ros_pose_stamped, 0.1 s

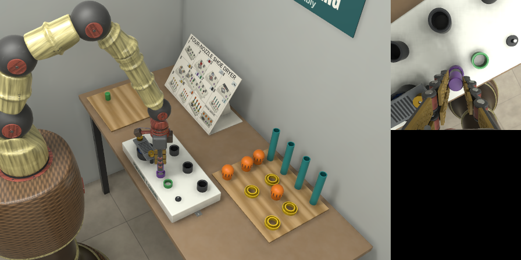R 502 12 868, 0 0 -100, -26 -97 0, 24. Base. Camera 228 -1116 2144, 25 68 -69, 95 -31 4
pose: {position: {x: 0.5020, y: 0.0118, z: 0.8683}, orientation: {x: 0.992, y: -0.129, z: -0.002, w: 0.001}}
gripper: {position: 0.0243}
base: {forward: 0.0000, left: 0.0000, turn_left: 0.000}

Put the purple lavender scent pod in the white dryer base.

pose: {position: {x: 0.5029, y: 0.0127, z: 0.8677}, orientation: {x: 0.992, y: -0.129, z: -0.002, w: 0.000}}
gripper: {position: 0.0206}
base: {forward: 0.0001, left: 0.0000, turn_left: 0.000}
